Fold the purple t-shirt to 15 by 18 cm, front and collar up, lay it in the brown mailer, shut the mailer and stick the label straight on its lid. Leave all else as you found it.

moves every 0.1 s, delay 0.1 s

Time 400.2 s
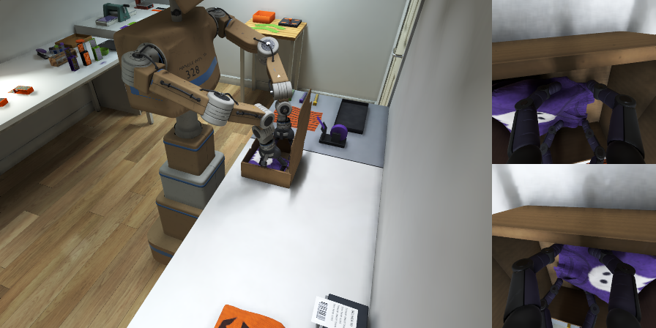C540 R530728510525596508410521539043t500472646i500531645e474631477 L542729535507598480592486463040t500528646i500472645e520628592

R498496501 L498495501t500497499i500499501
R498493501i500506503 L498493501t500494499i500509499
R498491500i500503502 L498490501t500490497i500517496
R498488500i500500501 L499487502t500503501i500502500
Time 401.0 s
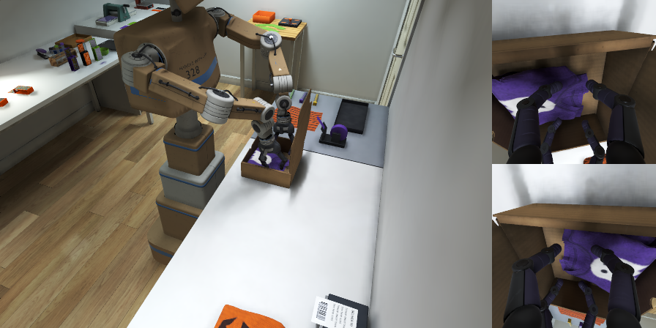C540 R529720510526596508410521539046t500472646i500535648e474627474 L541721536507598480592486463038t500528646i500473646e524622595

R493467500501500499500i500496499 L495466508499500500500
R492467499501500498500 L493466508497499499500
R490468500501500498500 L492467509496499497500
R488468501501500498500 L491467510496500497500
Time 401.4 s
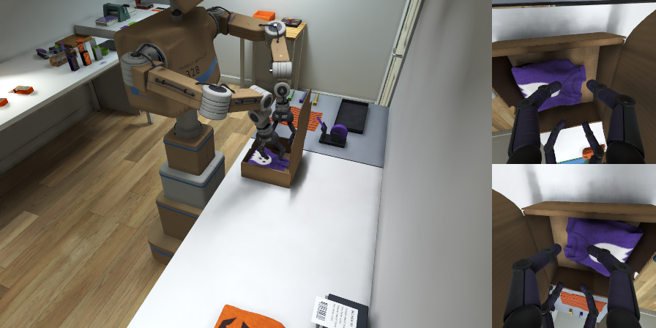C540 R526707510528596509411522539040t500472646i500528647e473619468 L539707539509597478592484464040t500529646i500472647e528613602

R487467502501500497500 L490468511496500498500
R487468501501500497500e497491494 L489469512496500498500e505479519
R487471501501500498500e494482488 L489471511497500498500
R486472502502500498500 L489472511497500498500
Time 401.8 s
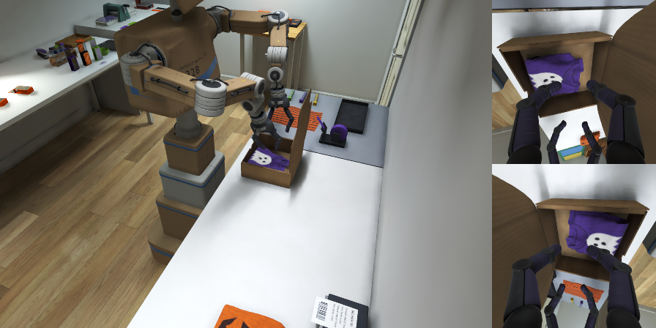C540 R522694510532594510412526539040t500472646i500528647e470613462 L536694543513595472591478466040t500529646i500472647e531605611

R487474502 L490475510497500498500
R489478502501500499500 L491478508498500498500
R492485501 L494486506499500499500
L497494502
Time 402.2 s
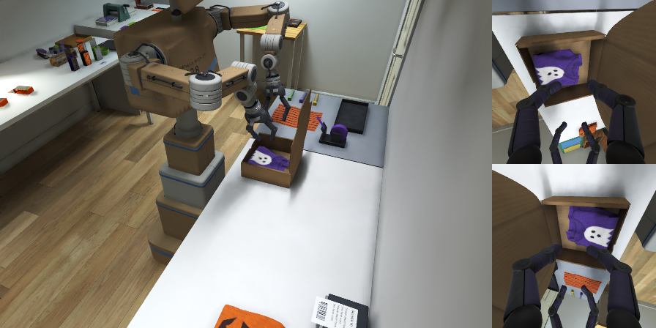C540 R517683511534593511412527540040t500472646i500528647e468606458 L532683547516593468590473467040t500529646i500472647e532597618

hold
hold
hold
hold
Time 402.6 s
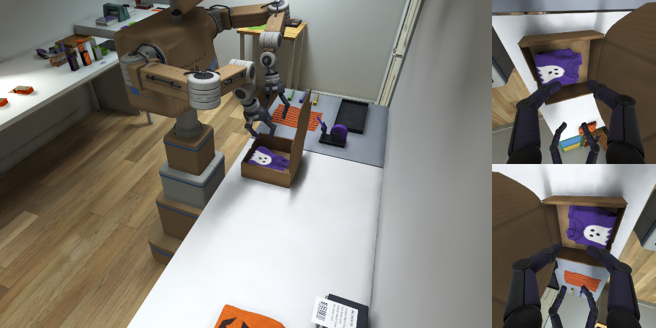C540 R516682511534593512412527540040t500472646i500528647e467605458 L531682547516593468590473467040t500529646i500472647e532597618

R500504501t500505500i500495500 L499504499t500494500i500505500
R501509501499500501500 L500509498501500501500
R502513501499500502500t500505500i500495500 L500513496502500501500t500494500i500505500
R503515501t500505500i500495500 L500515496502500501500t500494500i500505500
R503516500500499502500t500505500i500495500 L500516496502500501500t500494500i500505500
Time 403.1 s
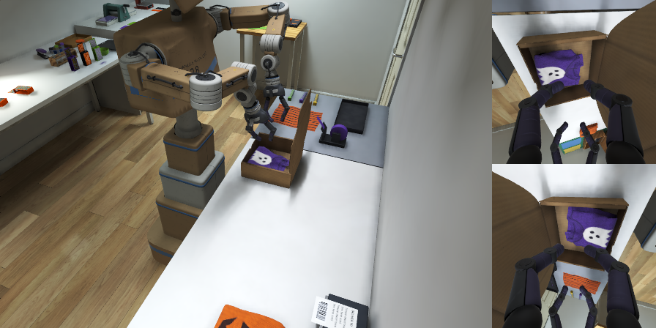C540 R517686511533594511412526540031t500476646i500524647e468607459 L532686546515594469591474466030t500523646i500476647e532599616

R503518500500499502500t500505500i500495500 L500518496502500501500t500494500i500505500
R503520500499500502500t500505500i500495500 L501519495502500501500t500494500i500505500
R503521500499500502500t500505500i500495500 L501520495502500501500t500494500i500505500
R503521501499500503500t500505500i500495500 L501521495502500501500t500494500i500505500
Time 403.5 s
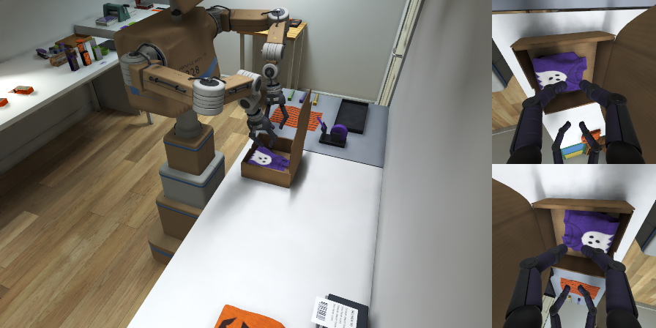C540 R519694511529595511411523539019t500482646i500518647e470612461 L532694544513595472591477466017t500516646i500482647e532604612

R503522500t500505500i500495500 L501522495502500502500t500494500i500505500
R504522500500500502500t500505500i500495500 L501523496502500502500t500494500i500505500
R504522500500500502500t500505500i500495500 L501522496502501501500t500495500i500505500
R503521500499500502500t500505500i500495500 L501521497i500505500
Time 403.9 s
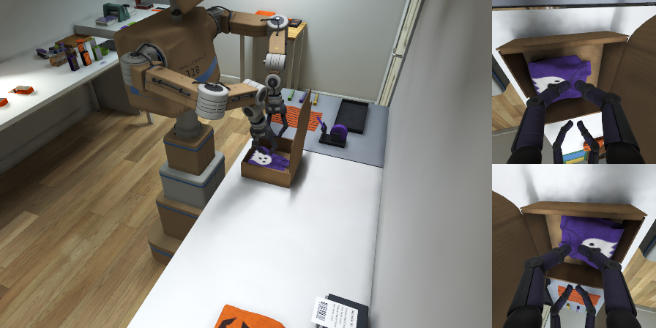C540 R521704510526596510410520539007t500489646i500513647e471618464 L533704542510596475592481465004t500508646i500487647e530611607

R502520500499500502500t500505500i500494500 L501521497501500501500i500505500
R502520500i500494500 L500520498i500506500
R502520500t500506497i500491496 L500519498t500496498i500506497
R502517499t500509496i500487494 L501517498t500488494i500516492
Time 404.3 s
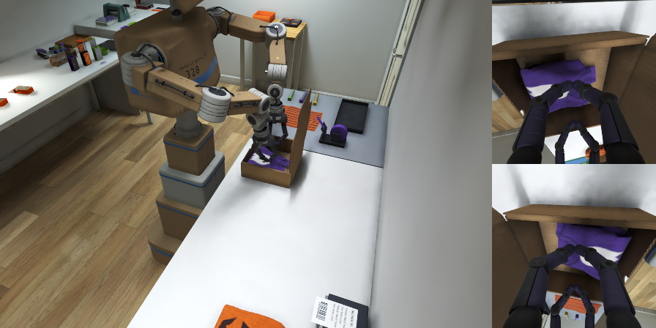C540 R522713510522597509409517538000t500494647i500508648e472623468 L534713541509597477592483464000t500506647i500492647e528617603

R501515500t500505498i500494497 L501516498500500499500t500494497i500507496
R501514500 L500514499t500496498i500505498
R500511500 L500511499
R500506500t500504498 L499506500t500497499i500505498
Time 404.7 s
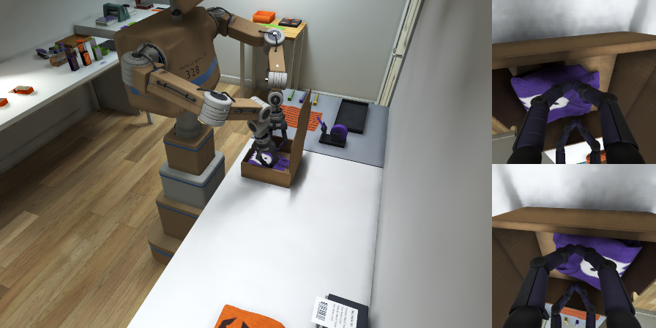C540 R523721510523597509409517538000t500494646i500507647e472628471 L535721540509597477592483464000t500505646i500492647e527623601

R499501500
Rt500503498 Lt500497498
Ri500495497 Lt500497498
Ri500495498
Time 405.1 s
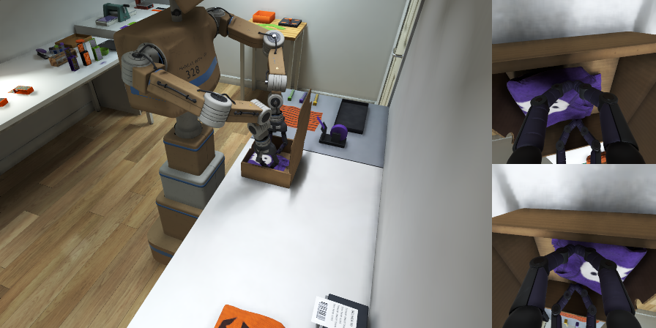C540 R524723510523597509409518538000t500494646i500507647e472629471 L535723539510597477592482464000t500505646i500492647e526624601

R499500500 L500499500i500504498
R499501500 L500501500
R499502501i500495498 L499502501
R499502501 L499502501
R498502501t500503499 L499503501
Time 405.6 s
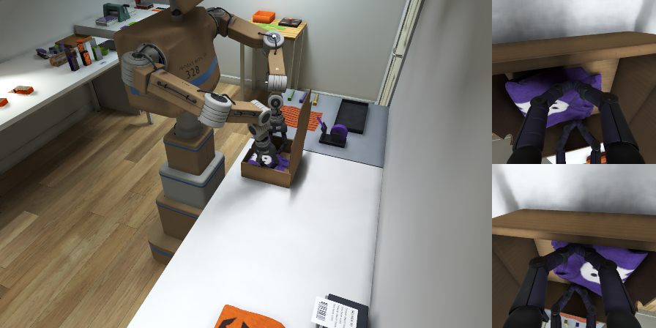C540 R524724510523597509409518538000t500494646i500507647e472629471 L535724539509597477592483464000t500505646i500492647e526625601

R498503500 L499503500t500498498
R499503500t500507497i500490495 L499503501
R499503500t500515492i500477488 L499503501t500498499
R499504500t500523486i500467478 L499504501t500492497i500509496
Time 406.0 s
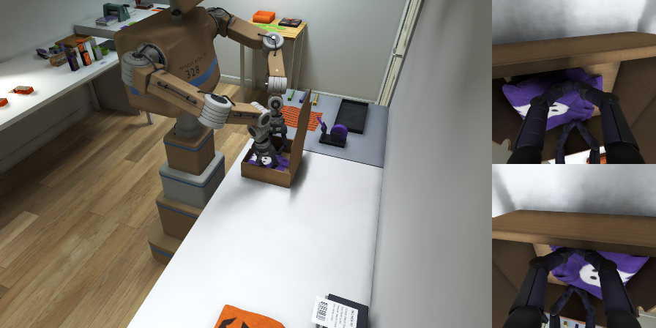C540 R524725510523597509409518538000t500494646i500507647e472631472 L535725539509597477592483464000t500506645i500492646e526626600

R499504500 L499504500t500483492i500521488
R499504501 L499503500t500476486i500532479
R499503501 L499503500
R498503500t500522487i500467479 L499503501t500478487
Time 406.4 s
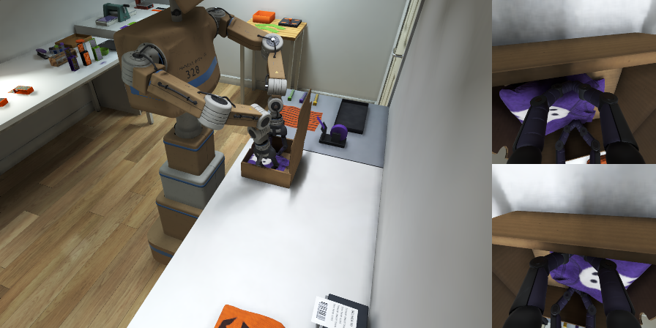C540 R524728510523597509409518538000t500496645i500506646e472632473 L535727539509597477592483464000t500503645i500493646e525627600

R498502500 L499502501
R499502500 L499502501t500478487i500533479
R499498500 L499497500
hold
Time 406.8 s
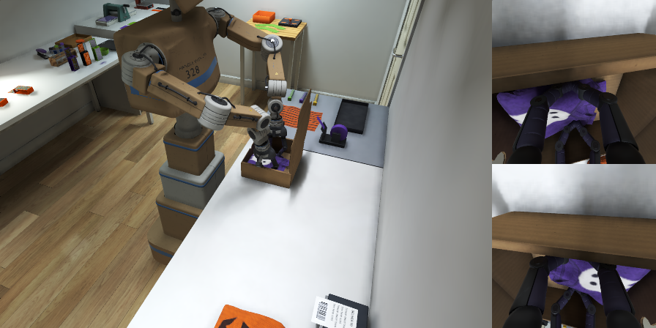C540 R524729510523597509409518538000t500496645i500506646e472633473 L535729539510597477592482464000t500503645i500493646e524628600

hold
L499499501t500478487
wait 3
L499499501i500533479
L499500501
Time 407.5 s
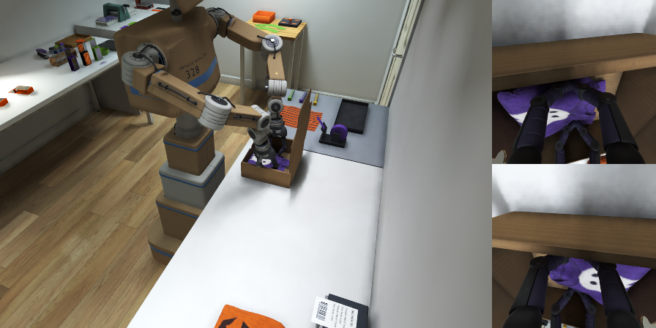C540 R524728510523597509409518538000t500496645i500506646e472632473 L535728539510597477592482464000t500502645i500492646e525628600

hold
R500499500 L499500500
L500499500
R500499500 L500499500
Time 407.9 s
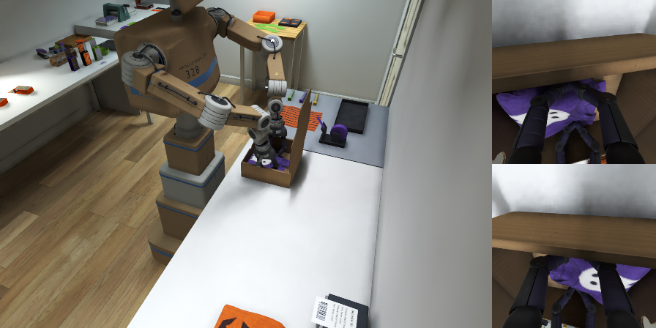C540 R524728510523597509409518538000t500496645i500506646e472632473 L535729539509597477592483464000t500502645i500492646e524628600

R501499500 L501499500
R502499501 L502499500
R503499501 L503499500
R504499501 L503499500
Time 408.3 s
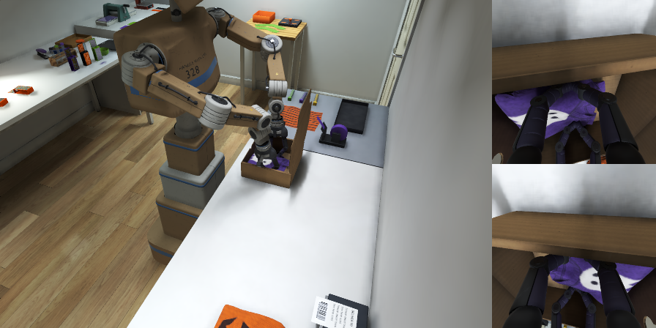C540 R525728510523597509409518538000t500496645i500506646e472632474 L536729539510597477592483464000t500502645i500492646e524628599

R505499501 L502499500
R505499501 L503499500
R505499502 L504499500500499500500
R505499502 L504499500
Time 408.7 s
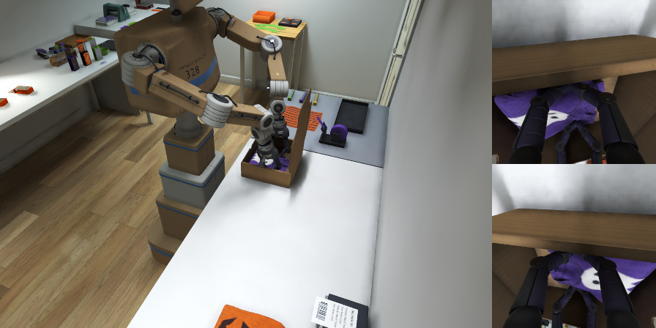C540 R527728510523597509409518538000t500496645i500506646e473632476 L538729539509597477592483464000t500502645i500492646e524628599

R505499502 L503498500
R504499501 L503498500
R504499501 L503499500
R503499501 L503499500
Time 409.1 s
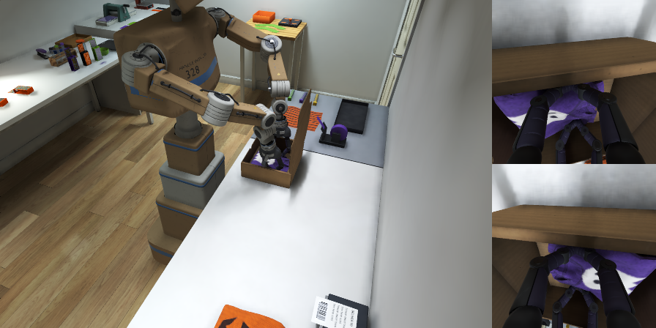C540 R530728511523597509409518538000t500496645i500506646e474632478 L539729538509597477592483465000t500502645i500492646e524629598

R501499501
hold
hold
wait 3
R499497500 L499497501
